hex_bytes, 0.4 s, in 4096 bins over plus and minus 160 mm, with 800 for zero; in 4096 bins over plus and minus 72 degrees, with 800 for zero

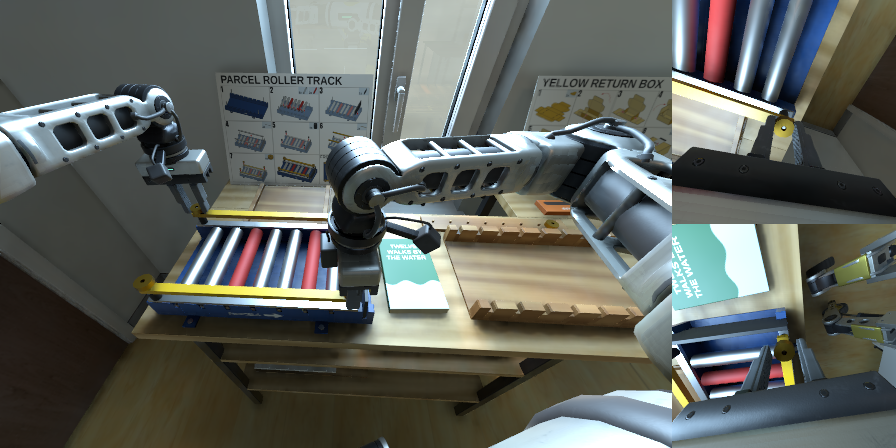R 25 346 214, 0 100 0, 4 0 -100, 35. L -306 347 421, 0 100 0, -100 0 -8, 25. Base. Head -17 44. Camera 448, 0 69 72, 100 0 0

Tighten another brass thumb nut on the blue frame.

8047FD8027FE7FF8F6D7C8008008007FF8026FBA25800800800800800
